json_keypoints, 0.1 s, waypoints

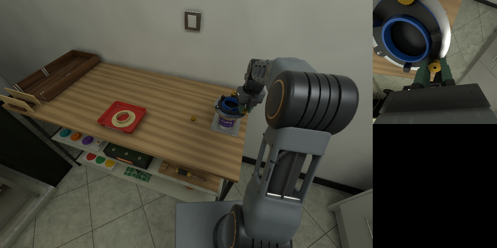R 517 -106 159, 2 -1 -100, 5 -100 1, 25. Base. Head -2 50. Camera 17 164 661, 64 -2 -77, -4 -100 0
{"arm": {"points": [514.5, -105.0, 278.8, 515.7, -83.1, 158.7, 518.1, -128.2, 159.0]}, "base": [0.0, 0.0, 0.000], "head": [-0.035, 0.873]}

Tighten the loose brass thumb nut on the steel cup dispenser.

{"arm": {"points": [515.1, -105.0, 279.1, 517.5, -88.1, 159.0, 517.7, -123.4, 159.3]}, "base": [-0.2, 0.0, 0.000], "head": [-0.032, 0.873]}
